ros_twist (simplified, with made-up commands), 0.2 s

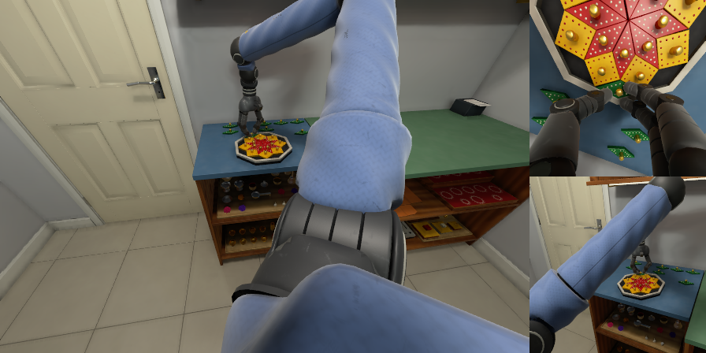R 551 -862 825, 0 0 -100, 47 88 0, 14, tips 0 -20 177, 15 19 179, -15 14 178. Base. Head -64 39. Camera 91 -85 1270, 34 -69 -63, -90 -44 0

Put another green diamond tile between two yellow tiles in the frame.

twist: {linear: {x: -0.002, y: 0.002, z: 0.018}, angular: {x: 0.00, y: 0.00, z: 0.00}}
gripper: {position: 0.018}
thumb: {thumb_x: 0.000, thumb_y: 0.000, thumb_z: 0.000}
index: {index_x: 0.000, index_y: 0.007, index_z: -0.001}
middle: {middle_x: 0.000, middle_y: 0.024, middle_z: 0.000}
cmd_vel: {linear: {x: 0.000, y: 0.000}, angular: {z: 0.00}}
head: {pan: 0.00, tilt: 0.00}
